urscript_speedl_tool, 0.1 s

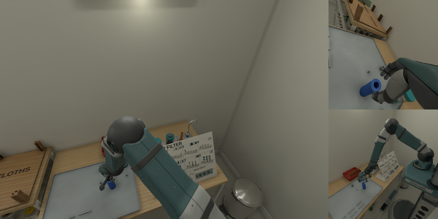R -315 820 410, 1 100 0, -79 1 62, 48, tips 15 15 124, 21 78 125, 4 78 125. Base. Camera 940, 0 62 78, 100 0 0

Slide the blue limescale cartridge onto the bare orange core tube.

speedl(in_tool([0.007, 0.009, 0.070, 0.00, 0.00, 0.00]), a=5)
rq_move(127)
set_thumb([0.000, 0.000, 0.000])
set_index([0.000, 0.000, 0.000])
set_middle([0.000, 0.000, 0.000])
set_base([0.000, 0.000, 0.00])
